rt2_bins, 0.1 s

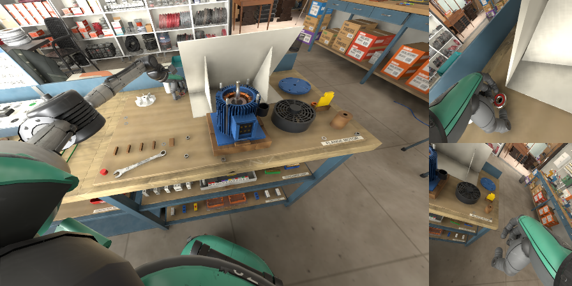R 381 -332 275, 1 1 -100, 99 17 1, 11, tips 18 29 106, 17 66 108, 7 43 74, -10 40 66, -22 39 60. L 676 433 8, -1 -12 -99, -100 9 0, 24, tips 16 -20 106, 17 -74 108, 6 -44 75, -10 -40 66, -21 -39 59. Base. Head 21 43. Camera 139 30 412, 58 26 -77, 36 -93 -5

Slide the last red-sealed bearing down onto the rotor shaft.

0 128 128 128 128 128 128 226 128 128 128 128 128 128 128 128 128 128 128 128 128 128 128 128 128 129 128 128 128 194 128 127 128 128 129 128 128 128 128 128 128 128 128 128 128 128 128 128 128 128
